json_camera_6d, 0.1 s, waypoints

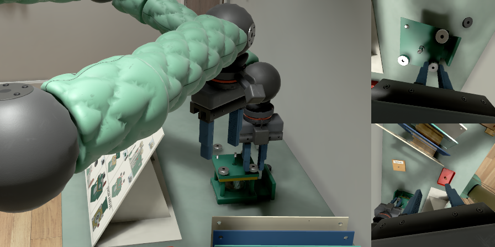R 60 37 1078, -3 88 47, -72 31 -63, 58. L 157 95 1431, -2 89 46, 99 -6 16, 23. Camera 845, 2 -89 -46
{"right": {"position": [0.060, 0.037, 1.078], "rotation": [0.698, 0.350, -0.625, -0.716, 0.309, -0.626], "gripper": 0.058}, "left": {"position": [0.157, 0.095, 1.431], "rotation": [-0.170, -0.458, 0.873, 0.985, -0.062, 0.160], "gripper": 0.023}}

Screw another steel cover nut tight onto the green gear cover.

{"right": {"position": [0.061, 0.037, 1.078], "rotation": [0.698, 0.349, -0.625, -0.715, 0.309, -0.627], "gripper": 0.058}, "left": {"position": [0.157, 0.095, 1.432], "rotation": [0.504, -0.390, 0.771, 0.864, 0.251, -0.437], "gripper": 0.018}}
